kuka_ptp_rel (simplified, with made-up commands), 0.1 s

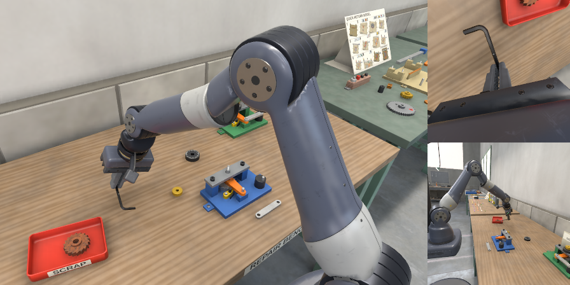R joints -16 41 80 18 38 14, 599 202 79, 31 28 -91, 11 94 33, 5. Torso joints 484. Base. Camera 14 365 641, 63 -51 -59, -60 -80 5

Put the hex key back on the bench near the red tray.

PTP_REL {A1 -0.80, A2 1.63, A3 -3.08, A4 -1.85, A5 3.12, A6 -0.75}
GRIP(0.0)
